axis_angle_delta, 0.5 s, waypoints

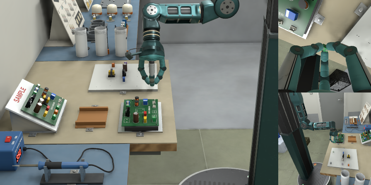R 331 130 56, -1 -1 -100, 14 -99 1, 10, tips 0 -13 151, 11 7 153, -12 7 152. Base. Camera 115 1656 749, 15 -89 -43, -99 -16 -2

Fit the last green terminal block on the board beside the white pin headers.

position: -2.3 12.9 -0.3; rotation: 0.65 -0.48 -0.58 0.9; gripper: 0.0; thumb: 0.0 0.9 -0.4; index: -1.4 -0.9 -0.8; middle: 1.4 -0.7 -0.8
base: 0.0 0.0 0.0
